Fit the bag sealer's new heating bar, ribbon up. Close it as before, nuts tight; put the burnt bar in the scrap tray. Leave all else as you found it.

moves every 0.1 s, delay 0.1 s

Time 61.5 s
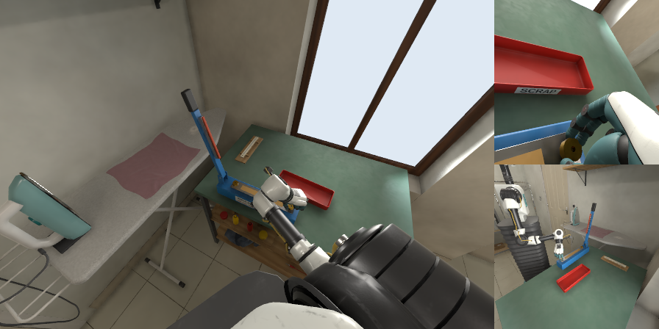C546 R542671359500600500595500532020t515528624i523563625m506563625r490540564l479539558e549629276 E467546

R500499500500489500500r500500497l501500498
R500498500500478500500l500500498
R500499499500464500500t501513497m500493498r500500497l500500498
R500499500500454500500t500513497m500494498r500500497l500500498
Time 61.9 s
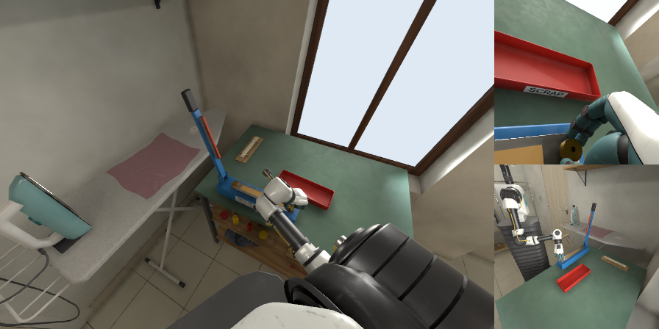C546 R542671359500600500587500550020t515527624i523563625m506563625r490540561l479539555e553629274 E467546

R499499500500449500500t500515496m500494498l500501498
R499499500500447500500t500517495i499493497m499493497r500501498l500501498
R499499499500448500500t500518495i499493498l500501498
R499499499500447500500r499501498
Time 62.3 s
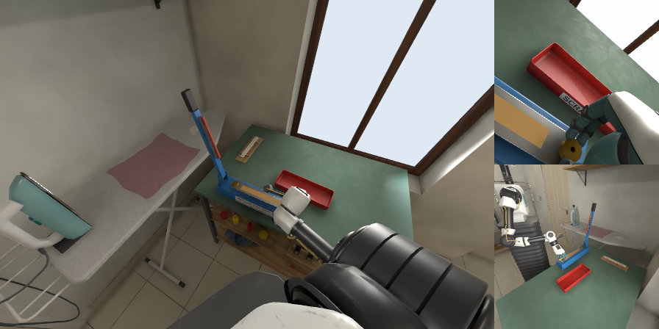C546 R542671359500600500538500592020t516527624i523562625m506562625r491540558l479540552e571622267 E467546

R499499500500448501500r499501499l500501499
R500499500500448501500
R500499500500448501500
R499499500500451500500t499516495i499492497r500502499
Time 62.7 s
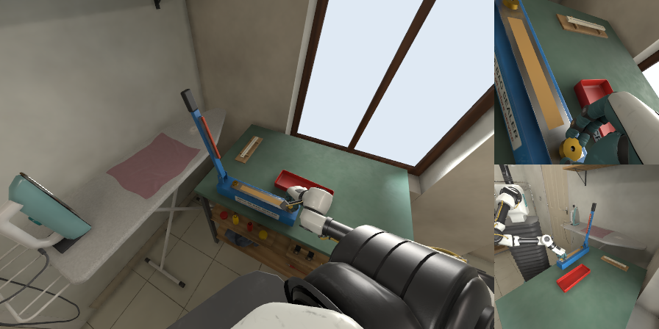C546 R541671359500600500471500596019t516528624i523563625m506562625r490541557l478541551e593602273 E467546

R499499500500458500500
R500499500500465500500
R500499500500470500500
R500499500499473500500
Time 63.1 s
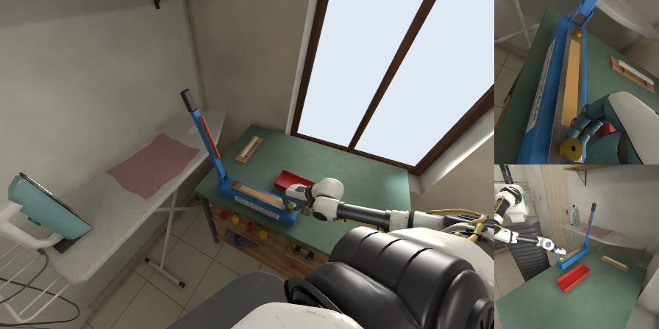C546 R541671358500600500426500567019t516528624i523563625m506563625r490543556l478541551e601584286 E467546

R500499500499474500500
R500499500499474500500
R500499500500472500500
R500499500500467499500
